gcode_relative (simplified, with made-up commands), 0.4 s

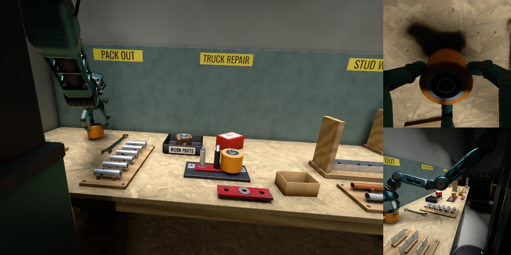R 623 215 61, -1 0 -100, -75 -66 0, 66, tips 0 -43 152, 35 20 152, -36 21 152. Base. Camera -262 -258 335, 96 -1 -28, 0 -100 4

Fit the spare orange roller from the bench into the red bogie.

G91 G1 X-0.5 Y-0.3 Z45.3 A0.0 B0.0 C0.0 S51.5
